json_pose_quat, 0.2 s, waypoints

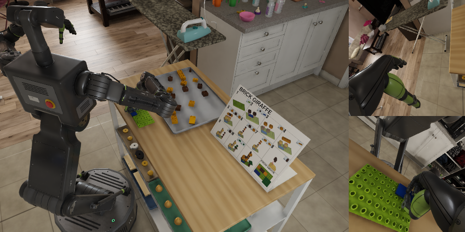R 325 -176 5, -3 2 -100, -76 65 4, 0, tips 18 38 103, 19 55 104, 6 43 73, -10 40 65, -21 39 58. L 443 260 335, 0 0 -100, -100 0 0, 96, tips 15 12 123, 21 -106 124, 4 -106 125, -13 -107 122, -28 -104 102. Base. Camera -666 -820 1070, 68 27 -69, 36 -93 0
{"right": {"position": [0.325, -0.176, 0.005], "rotation": [0.008, 0.417, -0.909, -0.017], "gripper": 0.000, "thumb": [0.018, 0.038, 0.103], "index": [0.019, 0.055, 0.104], "middle": [0.006, 0.043, 0.073], "ring": [-0.010, 0.040, 0.065], "little": [-0.021, 0.039, 0.058]}, "left": {"position": [0.443, 0.260, 0.335], "rotation": [0.001, 0.707, -0.707, 0.000], "gripper": 0.096, "thumb": [0.015, 0.012, 0.123], "index": [0.021, -0.106, 0.124], "middle": [0.004, -0.106, 0.125], "ring": [-0.013, -0.107, 0.122], "little": [-0.028, -0.104, 0.102]}, "base": [0.000, 0.000, 0.000]}

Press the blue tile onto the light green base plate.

{"right": {"position": [0.325, -0.176, -0.003], "rotation": [0.009, 0.416, -0.909, -0.015], "thumb": [0.018, 0.041, 0.103], "index": [0.019, 0.053, 0.105], "middle": [0.006, 0.043, 0.071], "ring": [-0.010, 0.040, 0.063], "little": [-0.021, 0.039, 0.057]}, "left": {"position": [0.444, 0.260, 0.335]}}
